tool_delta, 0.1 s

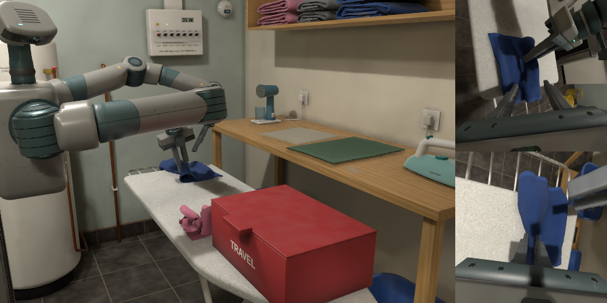R -175 461 1494, 13 95 27, 86 -25 44, 15. L -170 391 1609, -40 76 -50, -71 -61 -36, 68. Base. Camera 1369, 0 25 97, 100 2 0

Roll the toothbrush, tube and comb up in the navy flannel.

R500498502504499501496 L498503500503502501500 B500500500
